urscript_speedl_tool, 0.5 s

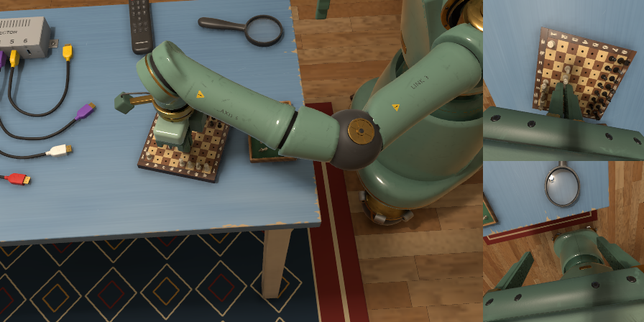R 133 686 735, 0 100 0, -6 0 100, 110. L -121 781 450, 0 100 0, 23 0 97, 4. Camera 1600, -2 88 47, 100 2 0

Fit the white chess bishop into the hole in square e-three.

speedl(in_tool([0.000, 0.000, 0.000, 0.00, 0.00, 0.00]), a=5) # right
rq_move(0) # right
speedl(in_tool([0.000, 0.001, 0.012, 0.00, 0.00, 0.00]), a=5) # left
rq_move(254) # left
